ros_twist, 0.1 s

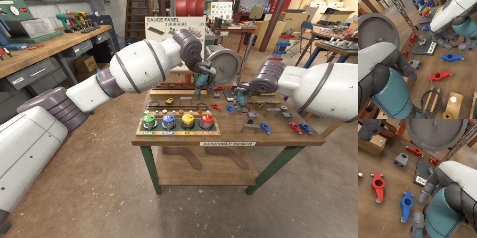R 799 -296 31, 1 1 -100, 99 -16 1, 6, tips 24 39 134, 26 77 135, 9 54 93. L 821 -123 105, -1 0 -100, -71 71 0, 45, tips 21 -13 153, 21 -103 155, 9 -55 93. Base. Head 0 43. Camera 263 -1 448, 73 0 -68, 0 -100 0

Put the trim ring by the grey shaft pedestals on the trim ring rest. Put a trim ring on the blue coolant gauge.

right_twist: {linear: {x: -0.015, y: -0.119, z: 0.001}, angular: {x: 0.00, y: 0.02, z: -0.94}}
right_gripper: {position: 0.006}
right_thumb: {thumb_x: 0.000, thumb_y: 0.000, thumb_z: 0.000}
right_index: {index_x: 0.000, index_y: 0.000, index_z: 0.000}
right_middle: {middle_x: 0.000, middle_y: 0.000, middle_z: 0.000}
left_twist: {linear: {x: 0.015, y: -0.008, z: -0.127}, angular: {x: 0.00, y: 0.00, z: 0.00}}
left_gripper: {position: 0.046}
left_thumb: {thumb_x: 0.000, thumb_y: 0.000, thumb_z: 0.000}
left_index: {index_x: 0.000, index_y: 0.000, index_z: 0.000}
left_middle: {middle_x: 0.000, middle_y: 0.000, middle_z: 0.000}
cmd_vel: {linear: {x: 0.000, y: 0.000}, angular: {z: 0.00}}
head: {pan: 0.00, tilt: 0.00}
